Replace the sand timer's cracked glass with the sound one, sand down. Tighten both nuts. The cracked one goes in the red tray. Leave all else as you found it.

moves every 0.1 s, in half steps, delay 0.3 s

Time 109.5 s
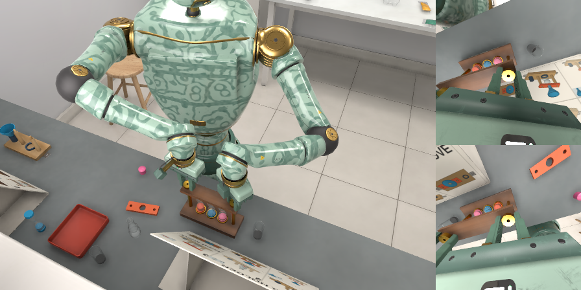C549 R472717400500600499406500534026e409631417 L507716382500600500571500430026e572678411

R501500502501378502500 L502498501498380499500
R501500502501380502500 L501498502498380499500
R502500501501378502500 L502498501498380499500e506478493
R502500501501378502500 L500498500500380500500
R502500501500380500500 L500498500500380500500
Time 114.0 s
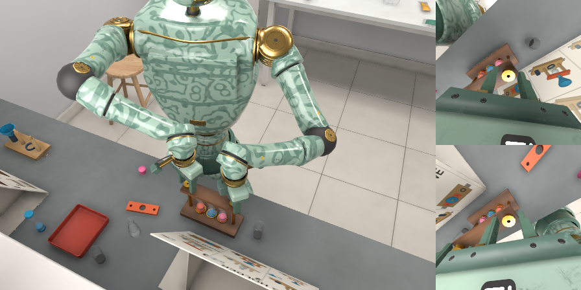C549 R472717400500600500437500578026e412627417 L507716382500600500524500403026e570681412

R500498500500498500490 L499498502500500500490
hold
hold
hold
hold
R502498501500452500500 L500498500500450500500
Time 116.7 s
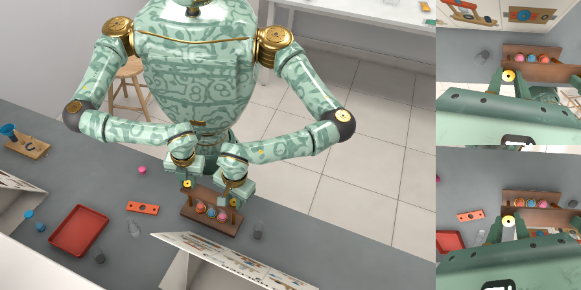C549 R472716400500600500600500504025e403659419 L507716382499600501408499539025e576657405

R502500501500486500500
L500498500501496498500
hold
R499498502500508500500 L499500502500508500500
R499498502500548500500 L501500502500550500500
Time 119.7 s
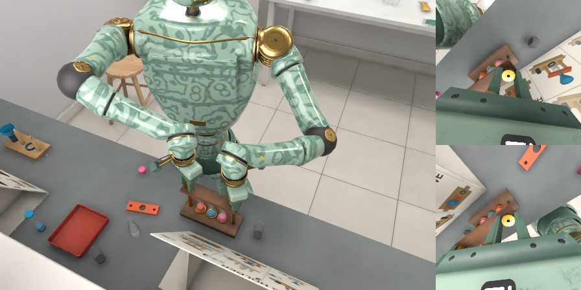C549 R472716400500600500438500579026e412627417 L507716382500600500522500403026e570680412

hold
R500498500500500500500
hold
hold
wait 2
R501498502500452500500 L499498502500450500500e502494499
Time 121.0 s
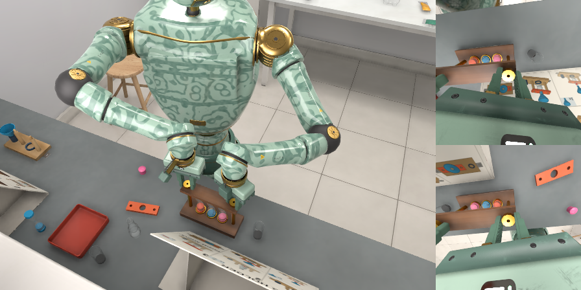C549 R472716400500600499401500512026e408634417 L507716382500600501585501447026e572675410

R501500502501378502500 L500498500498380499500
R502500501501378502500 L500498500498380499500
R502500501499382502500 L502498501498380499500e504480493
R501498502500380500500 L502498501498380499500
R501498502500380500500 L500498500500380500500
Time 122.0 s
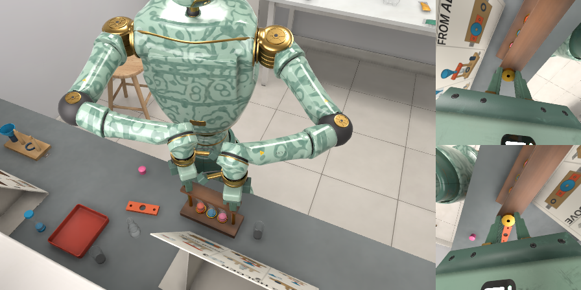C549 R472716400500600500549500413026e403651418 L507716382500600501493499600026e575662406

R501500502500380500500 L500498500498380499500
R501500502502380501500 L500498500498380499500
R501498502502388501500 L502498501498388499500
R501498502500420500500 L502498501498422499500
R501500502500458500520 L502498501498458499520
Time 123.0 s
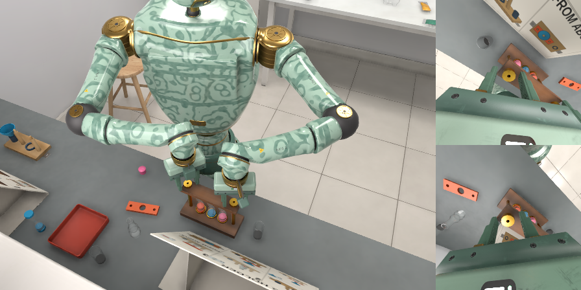C549 R472716400500600500591500541046e403662420 L507716382499600500400499502046e576654405

R499500502500594500500 L499500502500592500500
R499500502498616499500 L499498502501616498500e497526503
R498500499498618499500 L500498500501620498500
R498498499500618500500 L500500500500620500500
R500498500500620500500 L499500502500620500500
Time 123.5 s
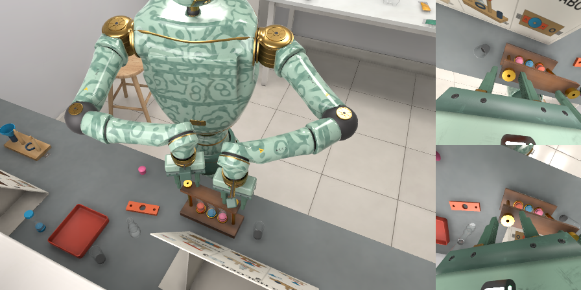C549 R472716400500600500599500486046e403659419 L507716382500600500416500555046e576658406

R501498502500620500500 L499500502500620500500
R499498502501620498500 L500498500501618498500
R500498500501620498500 L500500500501618498500
R500498500498620499500e505474497 L499498502502620501500e494526507
R500498500498618499500 L499500502502620501500
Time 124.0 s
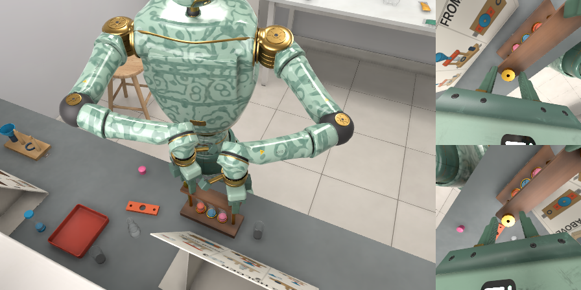C549 R472716400500600500532500405046e404649417 L507716382500600500511500599046e575663407

R499498502500618500500 L499500502500618500500
R499498502501618498500 L500500500500618500500
R500498500499618498500 L500498500500620500500e494526509
R500500500498620499500 L499500502500620500500
R500500500500620500500 L499500502500620500500
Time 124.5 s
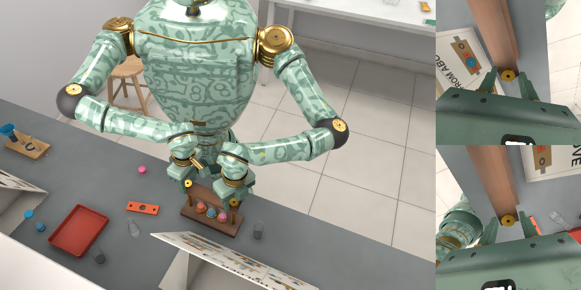C549 R472716400500600500431500428046e405641417 L507716382500600500593500536046e574669408

R500498500501620498500 L499500502500620500500e490528508
R500498500499620498500 L500498500500620500500
R499498502499620498500 L500498500501620498500
R499498502498614499496 L499498502501612498496e487528511
R499498502500580500500 L499500502500578500500
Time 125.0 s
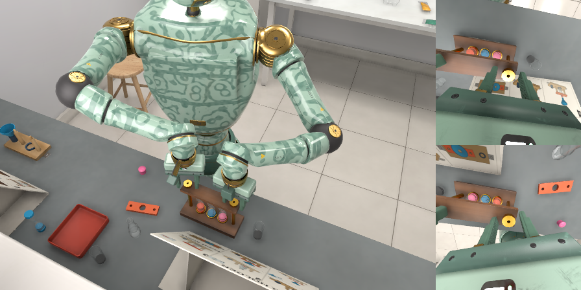C549 R472716400500600500408500539046e409632417 L507716382500600500566501425046e572677411

R500498500500540500460 L499500502500540500460
R500500500501514498460 L500500500500514500460
R500500500498504499490 L499498502500504500490
R500500500498500499490 L499500502500500500490
R500500500500498500490 L499498502500500500490
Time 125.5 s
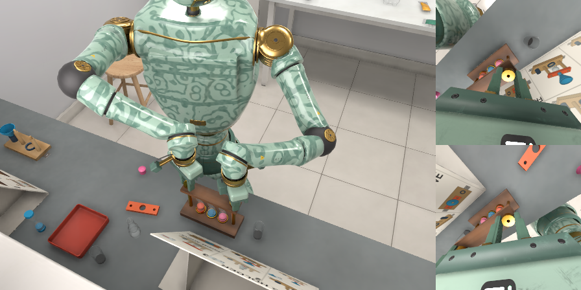C549 R472716400500600500439500579026e412626417 L507716382500600500522500403026e570681412

hold
hold
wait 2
R500500500500452500500 L498498501500450500500
R500500500500402500500 L499500502499402502500
R500500500502380501500 L499500502498380501500
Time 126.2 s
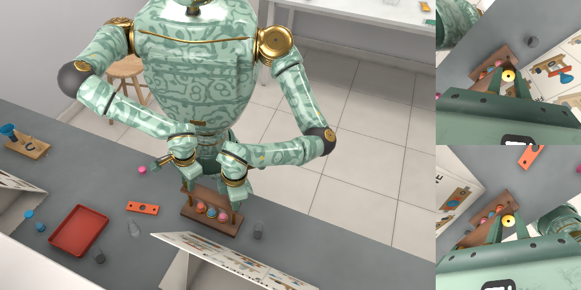C549 R472716400500600500438500579026e412626417 L507716382500600500522500403026e570681412

R500500500502380501500 L500498500498380499500e509476490
R500500500501380502500 L500498500500382500500
R501500502499380502500 L500498500498380499500
R501500502501382502500 L500500500498380499500
R501500502501380502500 L500500500498380499500
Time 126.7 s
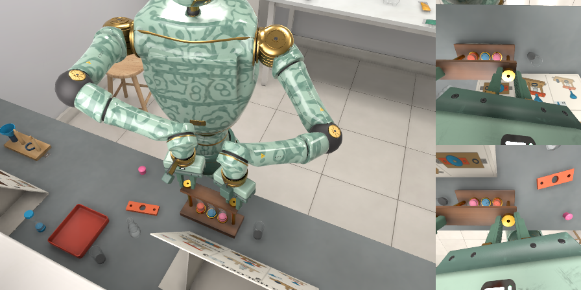C549 R472716400500600500401500490026e407635417 L507716382500600501594501467026e573674410

R501500502501378502500 L502500501498380499500e505480495
R499500502500378500500 L502500501498380499500
R499500502500382500500 L502500501498382499500
R499500502499382502500 L502500501498380499500
R499500502501380502500 L502500501498380499500
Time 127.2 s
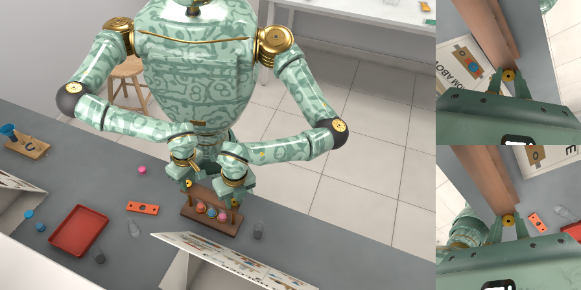C549 R472716400500600500454500411026e404644417 L507716382500600500579500561026e574667408

R499500502501380502500 L502500501498380499500
R499500502502380501500 L502500501498380499500e503484497
R501500502502382501500 L502500501498382499500
R501500502499380502500 L502500501498380499500
R502500501500380500500 L502500501498380499500
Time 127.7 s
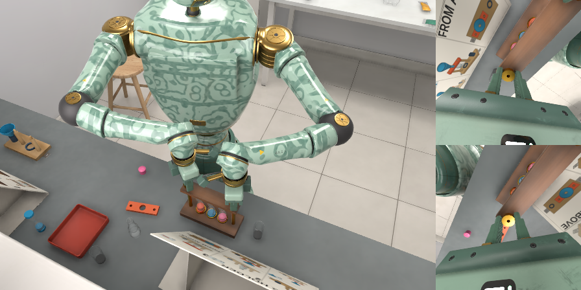C549 R472716400500600500558500418025e403653418 L507716382500600501482499598026e575661406

R502500501502380501500e502536507 L502500501498382499500
R502500501502388501500 L502500501498388499500
R501500502500420500500 L502500501498420499500
R503500503500460500521 L502500501499460498520
R503500503500486500500 L502500501501486498500
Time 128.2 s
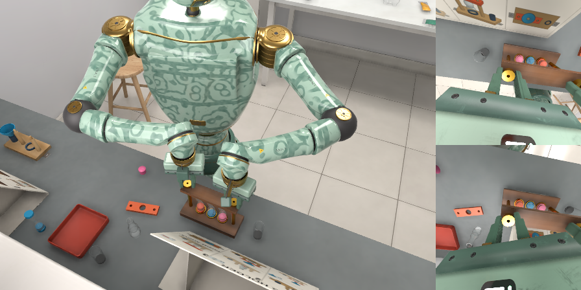C549 R472716400500600500599500514025e403661420 L507716382499600501404499530026e576655405

R502500501500496500500 L500500500500496500500
hold
R499498502500508500500 L499498502500508500500
R499498502500550500500 L499498502501550498500
R500500500498594499500 L499498502500594500500
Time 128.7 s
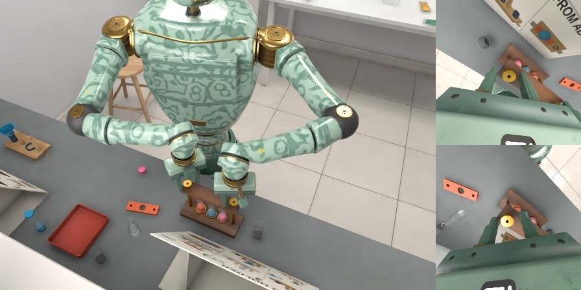C549 R472716400500600500591500541046e404662420 L507716382499600500400499501046e576654405

R500498500498616499500 L500498500500616500500
R499498502500618500500e499474496 L502500501500618500500e498528506
R500498500500620500500 L499500502501620498500
R500500500498620499500 L499500502501618498500
R500498500498618499500 L500498500500618500500
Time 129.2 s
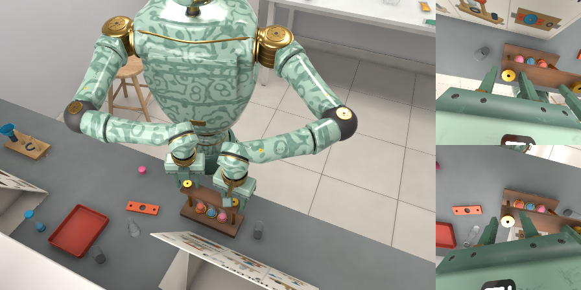C549 R472716400500600500597500475046e403656419 L507715382500600500423500564046e576658406

R499498502501620498500 L500498500502620501500
R499498502501620498500 L499500502500622500500
R500500500500620500500 L499500502500620500500e494528507
R500498500498618499500 L499500502501618498500
R500498500498620499500 L500500500501620498500
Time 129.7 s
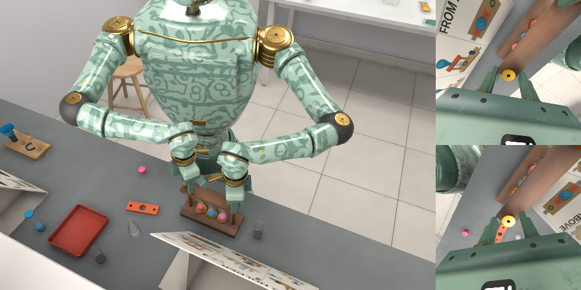C549 R472716400500600500521500402046e404648417 L507715382500600501522500598046e575664407

R498498501499620498500e504474499 L500498500500620500500
R499500502501620498500 L499498502502620501500
R500500500501618498500 L499500502502620501500e492530508
R500498500500620500500 L500500500500620500500
R500498500498618499500 L500500500500618500500
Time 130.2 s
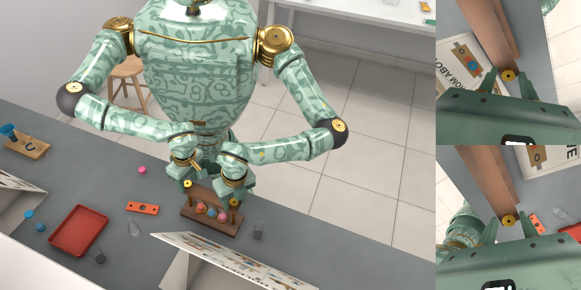C549 R472716400500600499423500436046e406640417 L507715382500600500597500525046e574670409

R499498502499618498500 L499498502500618500500
R499498502499620498500 L499500502500620500500e489530511
R500498500498614499496 L499500502500614500496
R500498500500580500500 L500500500500578500500
R500498500501540498460 L500498500500540500460
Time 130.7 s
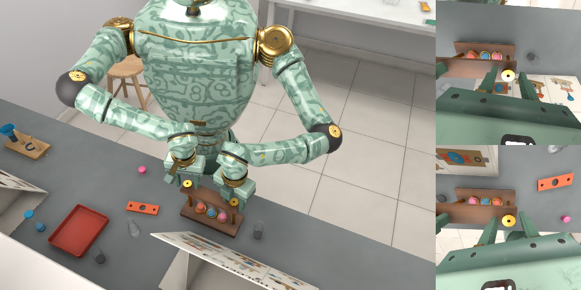C549 R472716400500600500408500539046e410630417 L507715382500600500566500425046e571677411

R499500502501514498460 L499498502500514500500
R500500500498504499490
R500500500498500499490
R500500500500498500490
hold
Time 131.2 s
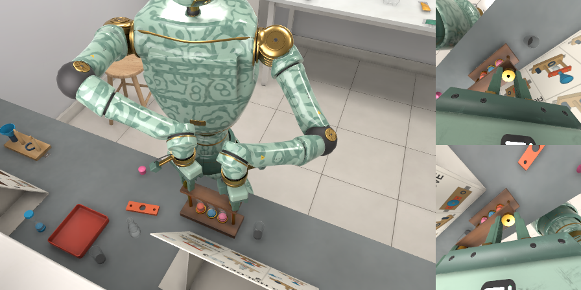C549 R472716400500600500439500579025e412626417 L507716382500600500523500403025e570680412

hold
hold
hold
R500500500500456500500 L500500500500456500500e501494496
R500500500500410500500 L500500500500410500500
R500500500499390502500 L500500500500390500500
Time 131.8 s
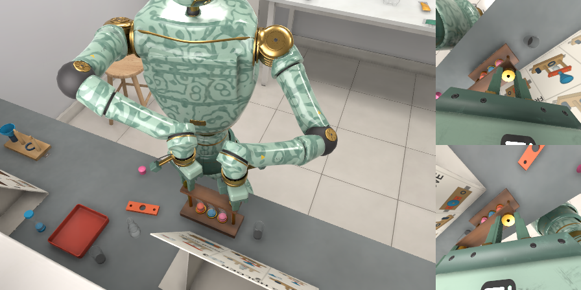C549 R472716400500600500438500578025e412626417 L507716382500600500523500403025e570680412

R500500500501390502500 L500500500498390499500
R502500501501390502500 L500500500498390499500e506478493
R501500502502388501500 L500500500498390499500
R501500502502390501500 L500500500498390499500
R501500502501388502500 L500500500498388499500
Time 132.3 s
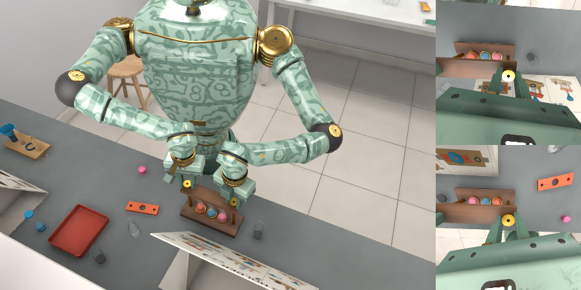C549 R472716400500600500400500498025e407635417 L507715382500600500592500460025e573674410

R502500501499390502500 L500500500498390499500
R502500501500390500500 L500500500498390499500e504484495
R501500502502388501500 L500500500498390499500
R503500503501390502500 L500500500500390500500
R503500503499390502500 L500500500500390500500
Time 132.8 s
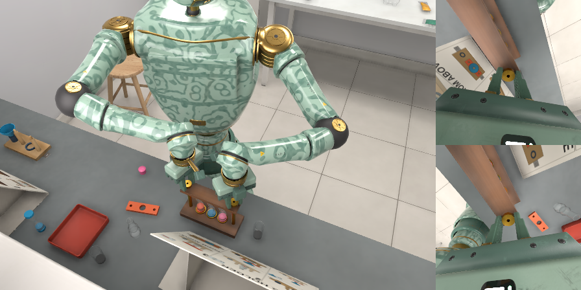C549 R472716400500600500449500414025e404643417 L507715382500600500582500557025e574668408

R503500503500390500500 L502500501498390499500
R502500501500390500500 L502500501498390499500
R501500502502388501500 L502500501498390499500
R501500502502390501500 L500500500498390499500e503486497
R501500502502390501500 L502500501498390499500
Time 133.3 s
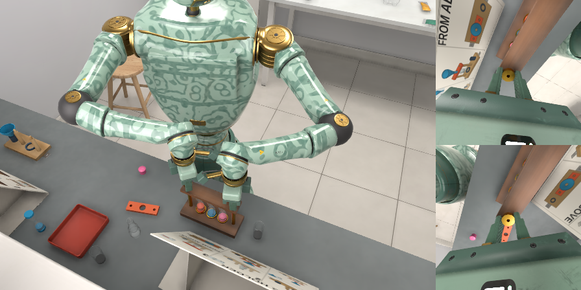C549 R472716400500600499546499411025e403651418 L507715382500600501496499600025e575661406

R501500502500390500500 L500500500498390501500
R501500502500388500500 L500500500498390501500
R501500502502390501500e502536507 L501500502500390500500
R501500502502396501500 L501500502500396500500
R501500502500434500500 L500500500500434500500
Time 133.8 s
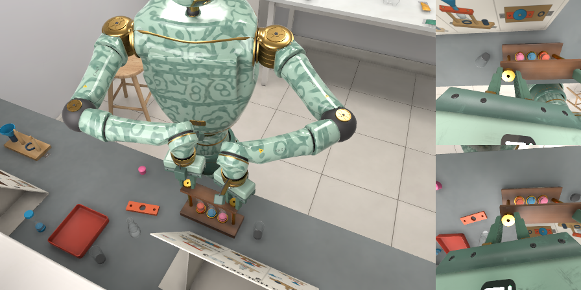C549 R472716400500600499600500503025e403658419 L507715382500600500409500540025e576657405

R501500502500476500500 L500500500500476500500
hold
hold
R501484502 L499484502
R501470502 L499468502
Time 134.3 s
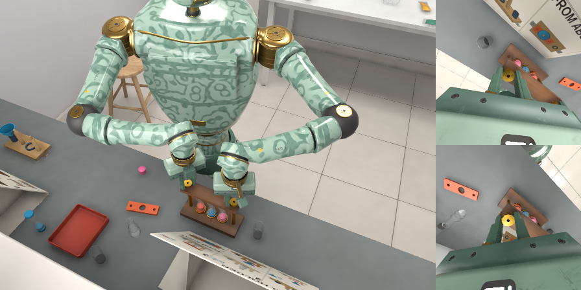C549 R472716400500600500591500541025e404663420 L507715382500600501400500502025e576654405

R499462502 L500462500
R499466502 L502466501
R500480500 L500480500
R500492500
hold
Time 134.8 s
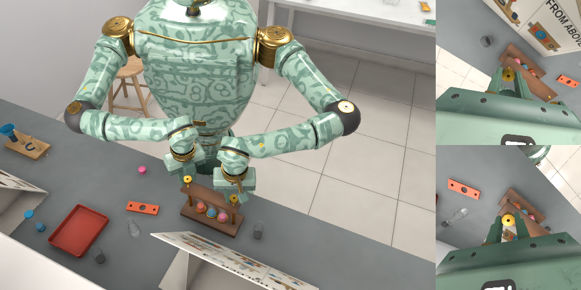C549 R472709400500600500591500541026e403658419 L507709382500600500400500502026e576650404

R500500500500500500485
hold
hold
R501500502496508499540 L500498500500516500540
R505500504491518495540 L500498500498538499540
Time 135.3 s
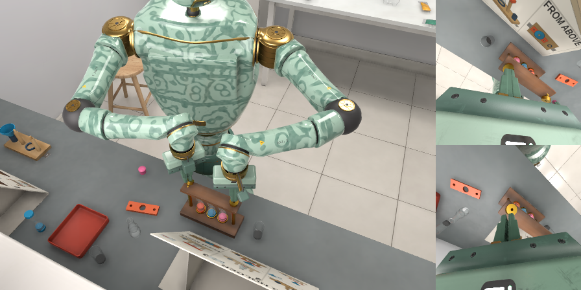C549 R472709400500600500591500541000e403657419 L507708382500600501400500502000e576649404

R507500506483528493540 L499500502498562499534
R506502508475538493513 L499500502500580500500
R508502508470546496500 L499498502502594501500
R510502509468550497500 L501500502501600498500
R508502508467550499500e527480491 L502500501501600498500
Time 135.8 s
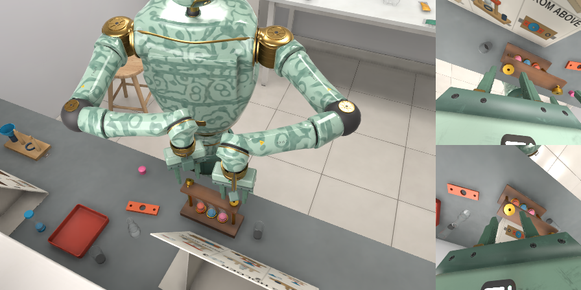C549 R473709401503599485598500518050e402657419 L507708382500600500414500550050e576651405

R506500510466552501500 L499500502500600500500
R505500512468552504500 L499498502500600500500e497528503
R503500511469552508500 L500500500500600500500
R501498511472548511500 L500500500501596498500
R501496511476542510500 L500498500501588498500
